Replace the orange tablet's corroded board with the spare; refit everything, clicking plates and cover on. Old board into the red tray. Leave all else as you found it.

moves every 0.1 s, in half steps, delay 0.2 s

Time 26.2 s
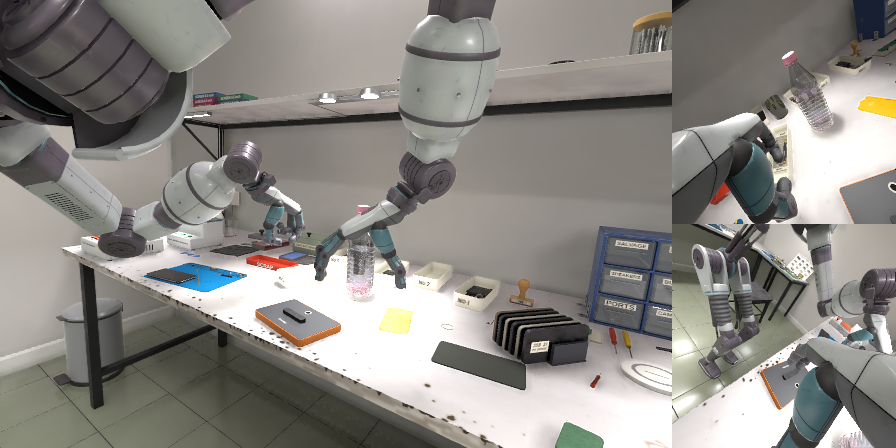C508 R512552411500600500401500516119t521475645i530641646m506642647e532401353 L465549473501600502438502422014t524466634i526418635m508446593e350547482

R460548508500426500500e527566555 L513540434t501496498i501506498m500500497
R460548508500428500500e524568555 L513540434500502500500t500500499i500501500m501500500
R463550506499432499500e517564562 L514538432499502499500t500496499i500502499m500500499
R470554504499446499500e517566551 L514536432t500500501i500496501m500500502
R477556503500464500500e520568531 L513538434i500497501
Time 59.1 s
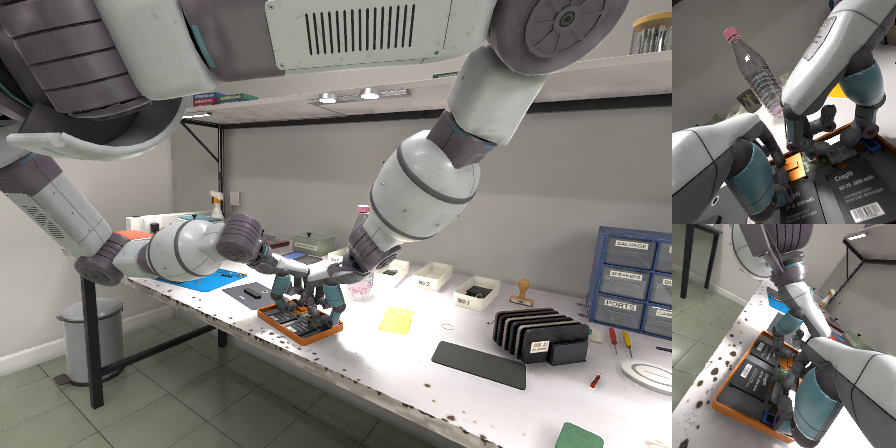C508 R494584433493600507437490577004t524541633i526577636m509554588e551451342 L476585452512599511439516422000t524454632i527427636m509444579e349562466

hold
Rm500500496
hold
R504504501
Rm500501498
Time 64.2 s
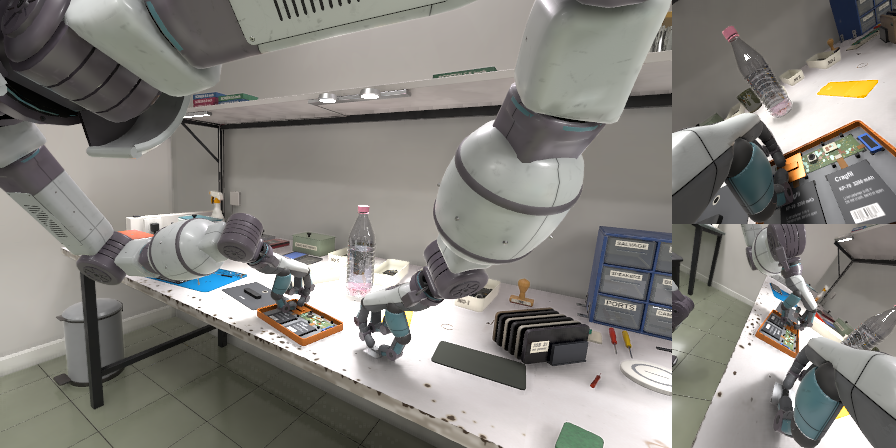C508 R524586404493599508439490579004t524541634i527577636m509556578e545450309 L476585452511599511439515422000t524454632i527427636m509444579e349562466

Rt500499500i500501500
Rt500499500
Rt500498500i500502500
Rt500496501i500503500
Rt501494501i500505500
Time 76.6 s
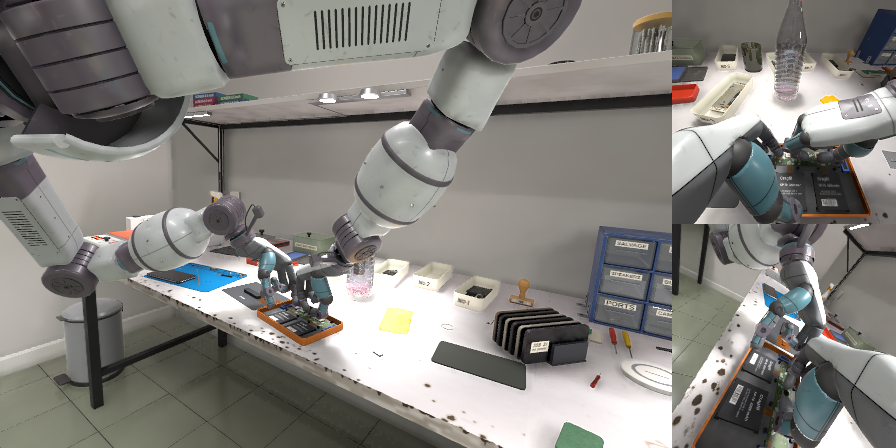C508 R487583439496600505440493580005t524540633i526576635m508554593e549444357 L470577445533583455451474417049t521490653i521394655m509446592e332568458

R500510508 L501508499
R501508504
R501508501
hold
R500502500t500500501
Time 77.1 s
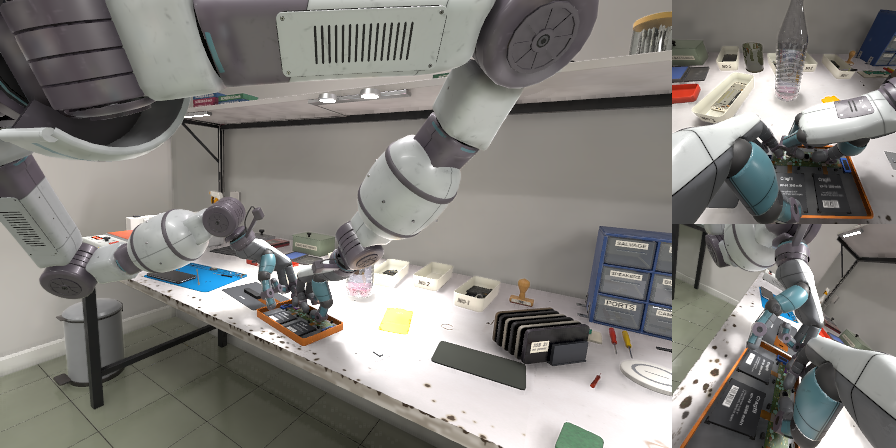C508 R487585441492599508440488579004t524540633i526576635m508554593e551452353 L470577445533583456451475416049t521490653i522395655m509446592e332568457

Rt500501501i500498500 Li499498499
Rt500504501i501495500
hold
Rt500504500i501495500
Rt500503500i499500500
Rt500500499i500498499
Rt500502498i500497498m500500497 Li498498501
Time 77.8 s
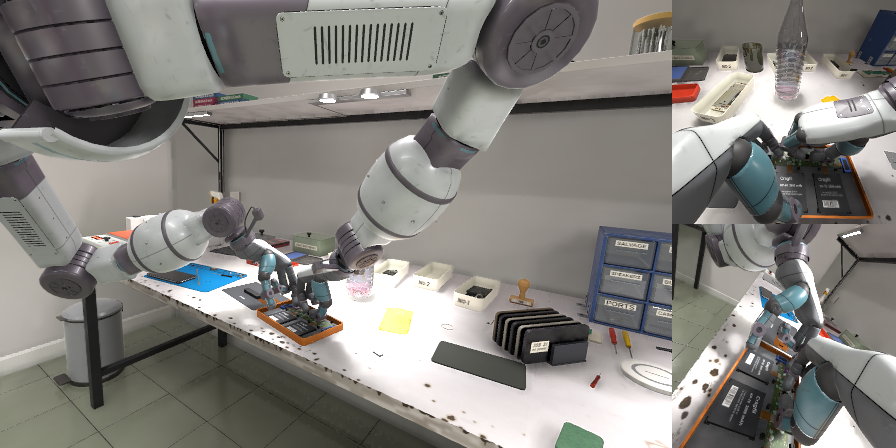C508 R487585441492599509440488579000t524544634i527572636m508554593e551452353 L470577445534583456451475416049t521490653i522395654m509446592e332569457

Rt501502498i501495498m500500496
hold
R500504500m500500497 Li499497500
Rt500503499i500497499
R501506499m500500498
R501508499
hold
Li499496499
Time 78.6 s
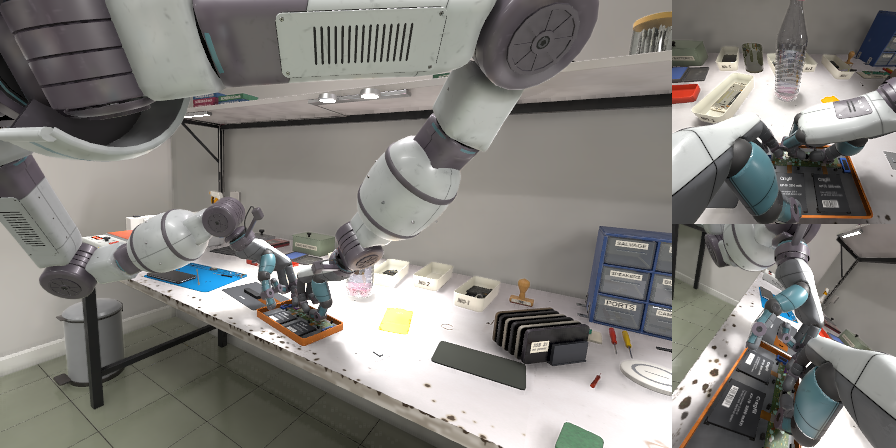C508 R487585441492599509440488579000t524544633i527571634m509555587e551452353 L470577445534583456451475416049t521490653i521395655m509446592e332569457

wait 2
R501504499
hold
R500502500
R500500500
R501496499
R501494499
R501490501t501504498
R501490501i501496499m500500499 Li499496500
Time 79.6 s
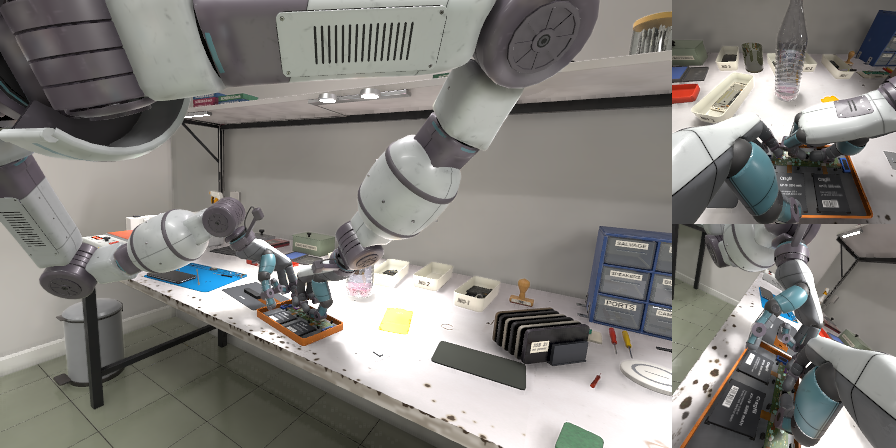C508 R487585441492599509440488579000t524545633i527572635m509555587e551452353 L470577445534583456451475416049t521490653i521395654m509446592e332569457

Rt500502499i500497499m500500498
R500498500t500498502i500501502m500500506
Rt500501502i500498502
Rt499502502
Rt500498501i500503500
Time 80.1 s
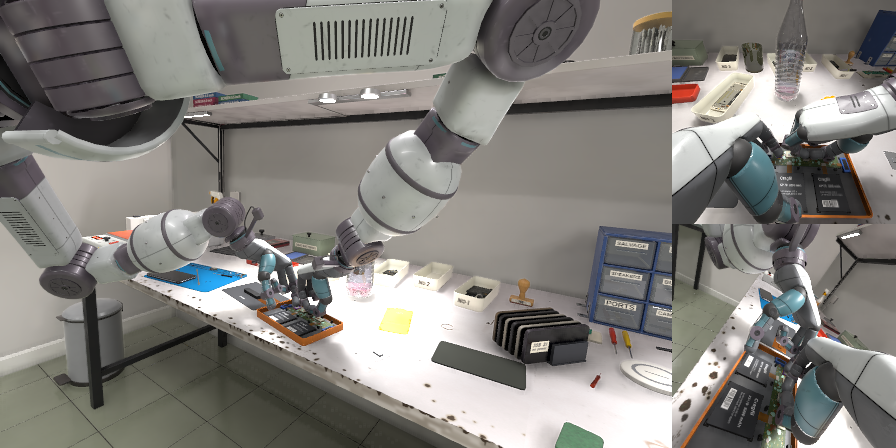C508 R487583441492599509440488579000t525548632i528568635m509554589e551450352 L470577445534583456451475416049t521490653i521394654m509446592e332569457

Rt500493500i499508499
Rt500492500i499508499
hold
hold
Li499496501
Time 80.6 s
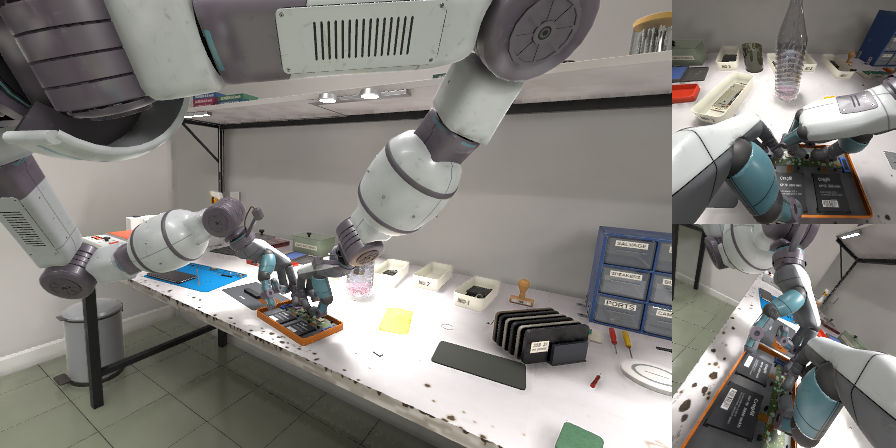C508 R487583441492599509440488579002t524542634i527574635m509555593e551450352 L470577445534583456451475416049t521490653i521394654m509446592e332569457

hold
R499502501497500497500
R497502500493500493500
R500500497493498493500 Li500496499
R501498493493498496500 L500506500
R503500489 L501502499
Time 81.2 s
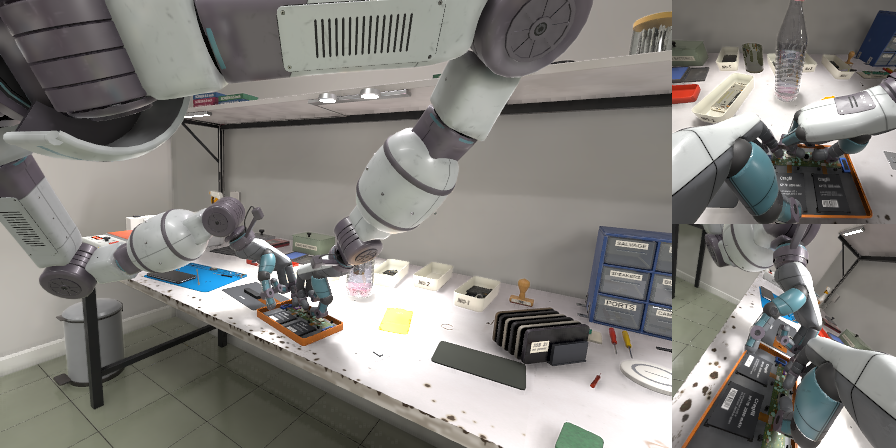C508 R487583441494600507440491580004t524541634i527575635m509555593e550447356 L470577445534583456451475416049t521490653i521395656m509446592e332569457

R504500487499500499500 L501496499
R503500492 L500492500
L500490500i499500500
L499494501i500502500
Li500503500
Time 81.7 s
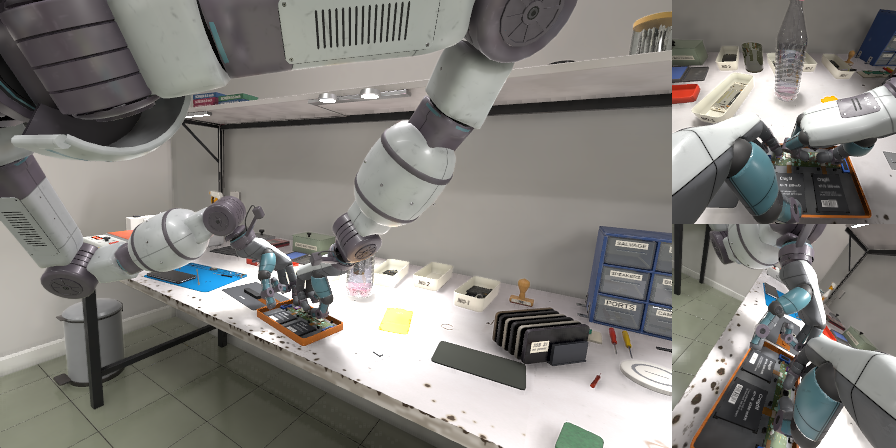C508 R488583439496600504439495579004t524541634i527575635m509555593e549443359 L470576445533583455451474417051t521490653i521391655m509446592e332568458

L500500500
hold
hold
hold
hold
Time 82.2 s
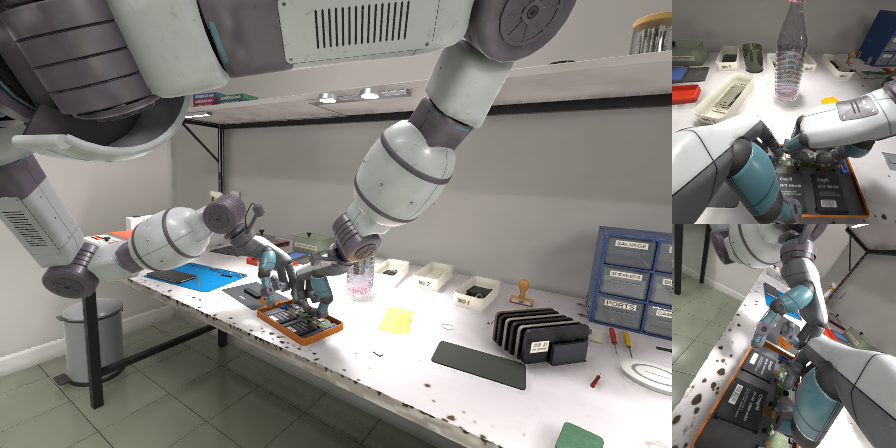C508 R487583439496600504439495579004t524541634i527575635m509555593e549443359 L470576445533583455451474417049t521490653i521394655m509446592e333568458

hold
R499502504503502503500 L500506500
R499504507506506506500 L500510500
R499508510507508507500 L500514500
R500508511507506507500 L500510500
R501510507504504504500
R501510504 L500506497
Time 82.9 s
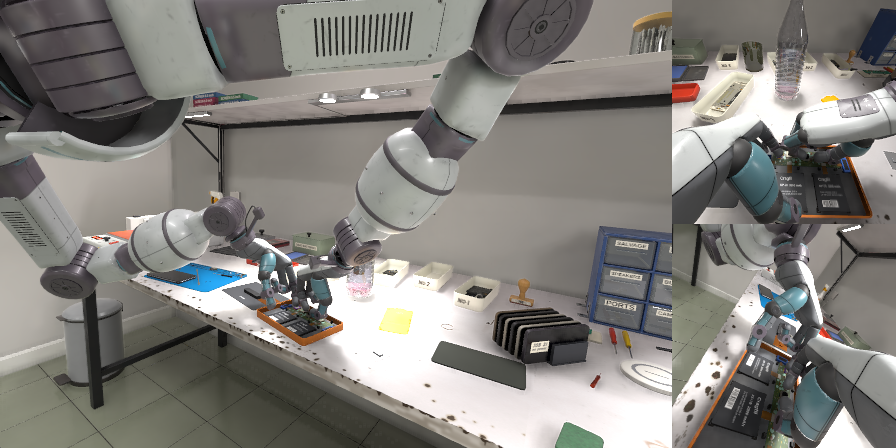C508 R487584441493599507443490581004t524541634i527575635m509555593e550448354 L470577445533583455451474416049t521490653i521394655m509446592e332569457

hold
hold
Rt500503500i500499500
Rt500507500i500495500
R500502500t500506500
Ri501495500
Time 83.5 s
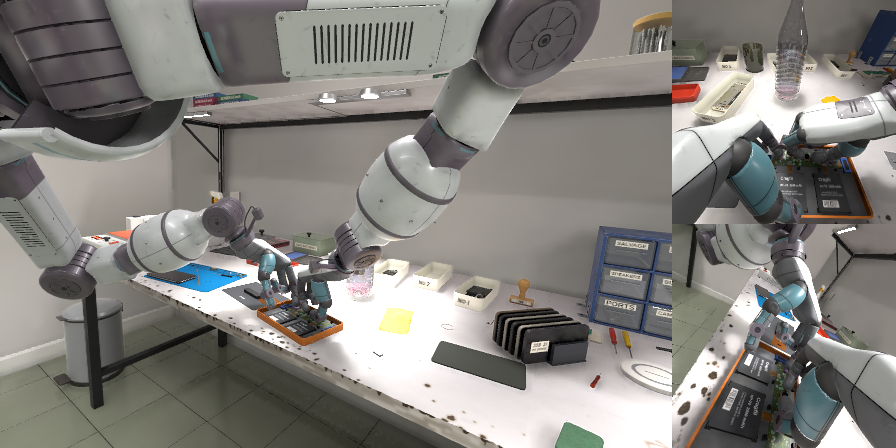C508 R487585441492599509444488582003t524542633i527575635m509555593e551452352 L470577445534583456451475416049t521490653i522395655m509446592e332569457

Rt500501499i500498498
Rt501505497i501494496m500500496
Rt502509495i502491494 Li499499500
Ri502490494
Rt501510495i502489494m500500496
Rm500500496
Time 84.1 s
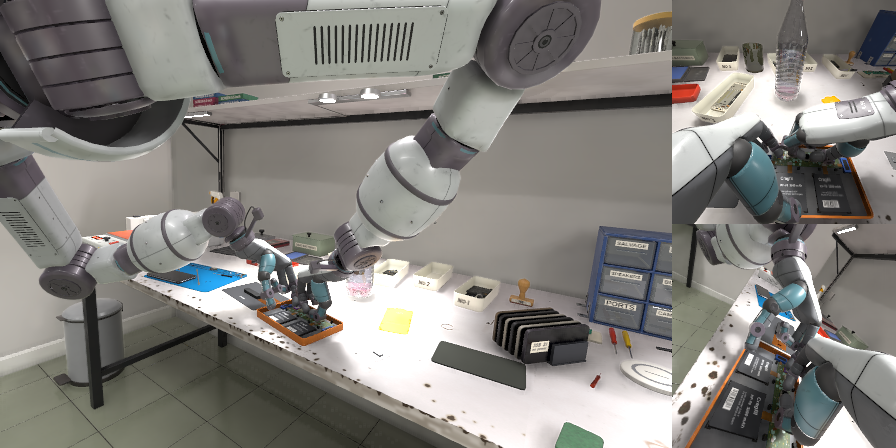C508 R487585441492599509444488582000t524545633i527573636m509555590e551452352 L470577445534583456451475416049t521490653i522395655m509446592e332569457

Rm500500496
R500502500m500500496
R500504500
Rm500500496
R500506500
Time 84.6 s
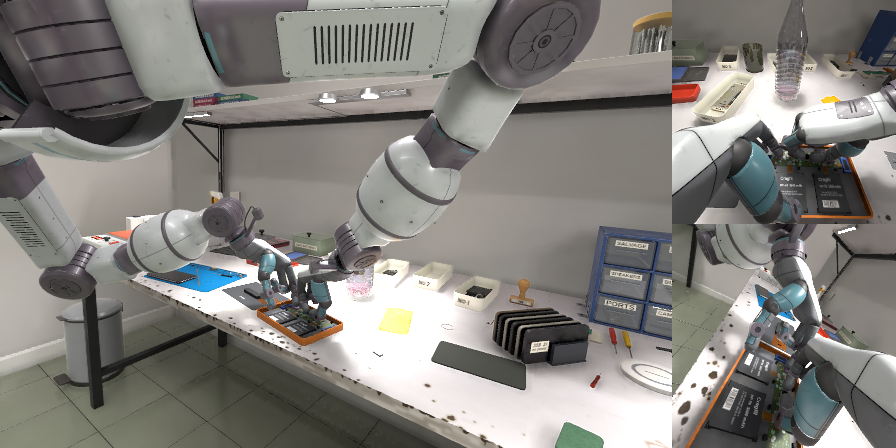C508 R487585441492599509444488582000t524545633i527573636m509555585e551452352 L470577445534583456451475416049t521490653i521395655m509446592e332569457

Rm500500497
Rm500501497 Li499499500
hold
hold
R501504499
